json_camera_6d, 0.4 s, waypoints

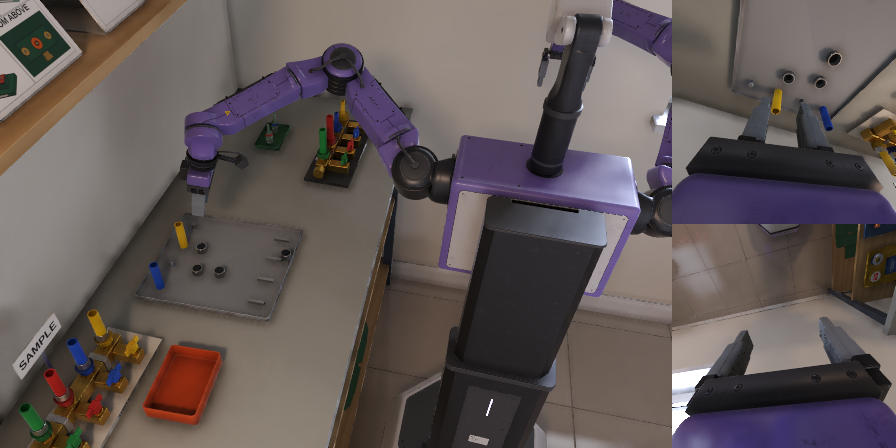R 586 -367 1501, 0 73 68, -97 -17 19, 94. L -322 -47 1366, -19 72 67, 0 68 -73, 39. Base. Camera 1046, -1 -73 -68
{"right": {"position": [0.586, -0.367, 1.501], "rotation": [-0.259, 0.658, -0.707, -0.966, -0.173, 0.193], "gripper": 0.094}, "left": {"position": [-0.322, -0.047, 1.366], "rotation": [0.981, 0.143, 0.130, -0.003, 0.683, -0.731], "gripper": 0.039}, "base": [0.000, 0.000, 0.000]}

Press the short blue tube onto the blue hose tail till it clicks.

{"right": {"position": [0.586, -0.367, 1.501], "rotation": [-0.259, 0.658, -0.707, -0.966, -0.172, 0.193], "gripper": 0.094}, "left": {"position": [-0.423, 0.081, 1.307], "rotation": [0.920, 0.000, 0.393, 0.298, 0.650, -0.699], "gripper": 0.039}, "base": [0.000, 0.000, 0.000]}
